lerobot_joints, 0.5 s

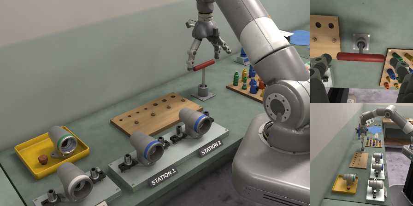R joints 32 47 -34 74 4 78 24, 470 -518 997, 0 0 -100, -40 -92 0, 139, tips 0 -83 176, 30 125 157, 0 80 178, -30 124 157. Torso joints 777. Camera 28 748 1567, 42 -76 -50, -89 -46 -5
{"j1.pos": 31.6, "j2.pos": 47.4, "j3.pos": -33.8, "j4.pos": 74.2, "j5.pos": 4.4, "j6.pos": 78.2, "j7.pos": 24.0, "grip.pos": 91, "thumb_x.pos": 0.0, "thumb_y.pos": -82.6, "thumb_z.pos": 175.9, "index_x.pos": 30.3, "index_y.pos": 124.6, "index_z.pos": 157.0, "middle_x.pos": 0.0, "middle_y.pos": 79.9, "middle_z.pos": 177.9, "ring_x.pos": -30.3, "ring_y.pos": 124.2, "ring_z.pos": 157.5, "t1.pos": 776.7}

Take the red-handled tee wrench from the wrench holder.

{"j1.pos": 31.7, "j2.pos": 48.3, "j3.pos": -33.4, "j4.pos": 75.0, "j5.pos": 5.5, "j6.pos": 76.2, "j7.pos": 24.4, "grip.pos": 82, "thumb_x.pos": 0.0, "thumb_y.pos": -77.2, "thumb_z.pos": 175.9, "index_x.pos": 30.3, "index_y.pos": 125.0, "index_z.pos": 157.3, "middle_x.pos": 0.0, "middle_y.pos": 70.6, "middle_z.pos": 177.9, "ring_x.pos": -30.3, "ring_y.pos": 124.3, "ring_z.pos": 157.1, "t1.pos": 776.7}
